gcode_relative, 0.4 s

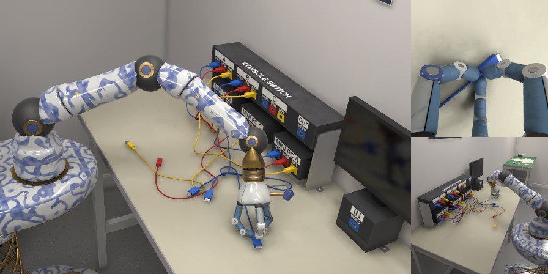R 493 -474 4, -16 -48 -86, -96 -12 24, 7, tips 0 -9 132, 13 8 131, -8 6 133. Base. Camera -131 -1223 909, 43 72 -53, 88 -47 7

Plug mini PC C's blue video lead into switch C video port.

G91 G1 X0.7 Y1.7 Z10.3 A0.0 B0.0 C0.0 S0.0
M100 (thumb) 0.0 1.3 -0.7
M100 (middle) 1.4 -1.2 -0.6
